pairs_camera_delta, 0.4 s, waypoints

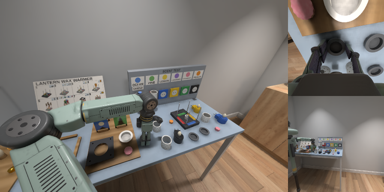R 4 235 544, -5 87 50, -13 -50 86, 54. Base. Camera 499, 0 -86 -51

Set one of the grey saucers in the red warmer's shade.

position x=+5 y=-79 z=-49 grip=-2 | base forward=+0 left=+0 turn_left=+0.0
